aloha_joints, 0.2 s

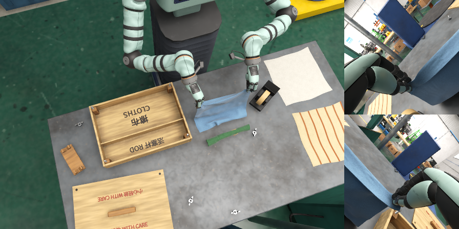R joints 33 24 -26 116 39 -101 68, 515 -121 1037, 28 3 -96, 95 10 29, 0, tips 12 35 105, 18 40 105, 3 42 105. L joints 46 41 -45 117 45 -96 89, 516 115 1037, 28 -3 -96, -95 10 -29, 0, tips 12 -32 106, 19 -43 106, 3 -42 106. Torso joints 338. Base. Camera 849 -361 2091, -29 10 -95, 31 95 1
[0.799, 0.718, -0.792, 2.034, 0.788, -1.669, 1.553, 0.00, 0.012, -0.032, 0.106, 0.019, -0.043, 0.106, 0.003, -0.042, 0.106, 0.571, 0.423, -0.458, 2.030, 0.675, -1.763, 1.194, 0.00, 0.012, 0.035, 0.105, 0.018, 0.040, 0.105, 0.003, 0.042, 0.105, 0.338, 0.000, 0.000, 0.000]

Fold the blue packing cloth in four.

[0.759, 0.713, -0.803, 2.065, 0.783, -1.702, 1.583, 0.00, 0.014, -0.047, 0.101, 0.017, -0.034, 0.102, 0.004, -0.036, 0.104, 0.523, 0.414, -0.471, 2.061, 0.664, -1.788, 1.213, 0.00, 0.014, 0.047, 0.101, 0.017, 0.034, 0.102, 0.003, 0.038, 0.103, 0.338, 0.000, 0.000, -0.001]
